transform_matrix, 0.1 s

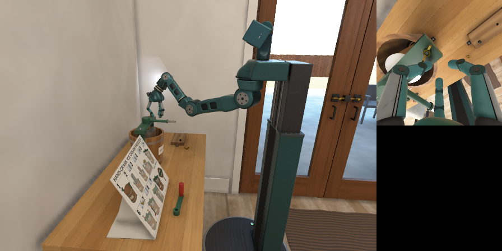R 591 -284 282, 0 0 -100, -95 -32 0, 41, tips 0 -26 152, 26 15 153, -26 15 152. Base. Camera 293 1113 710, 6 -94 -33, -100 -7 1
matrix: 0.319 -0.948 -0.003 0.591 -0.948 -0.319 -0.002 -0.284 0.000 0.004 -1.000 0.282; gripper: 0.041; thumb: 0.000 -0.026 0.152; index: 0.026 0.015 0.153; middle: -0.026 0.015 0.152
base: 0.000 0.000 0.000

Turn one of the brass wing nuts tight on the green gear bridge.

matrix: 0.321 -0.947 -0.007 0.608 -0.947 -0.321 0.000 -0.282 -0.002 0.007 -1.000 0.281; gripper: 0.043; thumb: 0.000 -0.029 0.153; index: 0.026 0.016 0.153
